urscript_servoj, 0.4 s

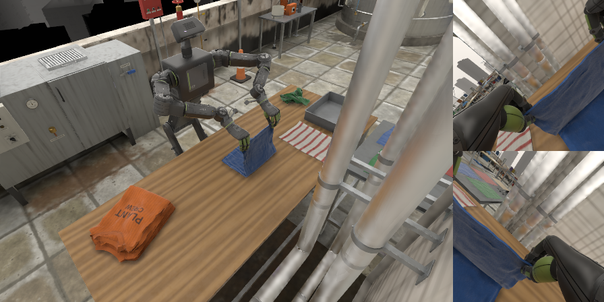R joints 100 34 -115 97 36 -50 84, 623 -126 203, 31 -2 -95, 94 15 30, 0, tips 17 39 125, 21 53 126, 5 51 128, -13 47 122, -28 49 110. L joints 89 38 -100 100 33 -56 75, 613 121 203, 30 0 -95, -94 15 -30, 0, tips 15 -41 125, 22 -53 126, 2 -47 126, -12 -47 121, -28 -49 109. Torso joints 461. Base. Camera 1284 -873 1113, -54 49 -68, 70 71 -4
servoj([1.7496, 0.5982, -2.0129, 1.7014, 0.6236, -0.8724, 1.4578]) # right
rq_move(255) # right
set_thumb([0.017, 0.039, 0.125]) # right
set_index([0.021, 0.053, 0.126]) # right
set_middle([0.005, 0.051, 0.128]) # right
set_ring([-0.013, 0.047, 0.122]) # right
set_little([-0.028, 0.049, 0.110]) # right
servoj([1.5558, 0.6616, -1.7431, 1.7456, 0.5805, -0.9856, 1.3089]) # left
rq_move(255) # left
set_thumb([0.015, -0.041, 0.125]) # left
set_index([0.022, -0.053, 0.126]) # left
set_middle([0.002, -0.047, 0.126]) # left
set_ring([-0.012, -0.047, 0.121]) # left
set_little([-0.028, -0.049, 0.109]) # left
set_torso([0.461])
set_base([0.000, 0.000, 0.0000])

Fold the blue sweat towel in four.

servoj([1.6227, 0.6549, -2.0129, 1.8517, 0.3389, -0.9825, 1.6344]) # right
set_thumb([0.019, 0.074, 0.108]) # right
set_index([0.019, 0.034, 0.117]) # right
set_middle([0.005, 0.038, 0.120]) # right
set_little([-0.028, 0.050, 0.109]) # right
servoj([1.4230, 0.7161, -1.7559, 1.8938, 0.3110, -1.0538, 1.4688]) # left
rq_move(254) # left
set_thumb([0.019, -0.072, 0.108]) # left
set_index([0.019, -0.032, 0.117]) # left
set_middle([0.005, -0.039, 0.121]) # left
set_little([-0.028, -0.050, 0.109]) # left
